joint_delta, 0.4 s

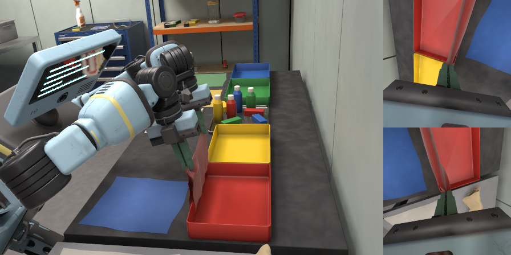R joints 159 31 -93 85 -77 97 -32, 592 -168 184, 25 -1 -97, 97 -6 25, 3. L joints 154 10 -87 69 99 -99 -34, 605 35 181, 25 0 -97, -97 6 -25, 3. Torso joints 225. Base. Camera 732 -951 618, -14 91 -39, 99 12 -8

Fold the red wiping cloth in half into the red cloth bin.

R480467486415430450439503 L486456481390440555426503 B500500500
